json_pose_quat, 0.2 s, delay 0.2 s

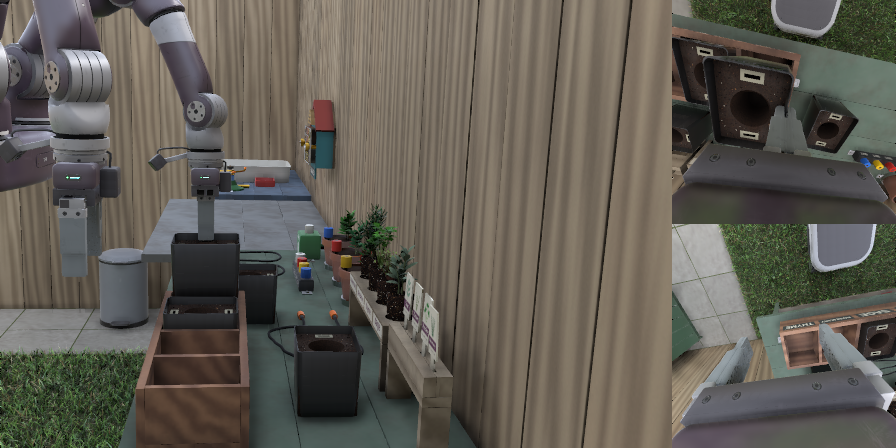R 273 -447 263, 0 1 -100, 0 100 1, 94. L 416 -32 207, 1 -4 -100, 0 100 -4, 3. Base. Camera 454 -1405 495, 15 97 -19, 99 -14 4
{"right": {"position": [0.273, -0.447, 0.263], "rotation": [0.002, 0.000, -1.000, -0.005], "gripper": 0.094}, "left": {"position": [0.416, -0.032, 0.207], "rotation": [0.006, 0.001, 1.000, -0.022], "gripper": 0.003}, "base": [0.000, 0.000, 0.000]}

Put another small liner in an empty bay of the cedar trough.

{"right": {"position": [0.273, -0.448, 0.263]}, "left": {"position": [0.412, -0.032, 0.191], "rotation": [0.010, 0.005, 1.000, -0.026], "gripper": 0.004}}
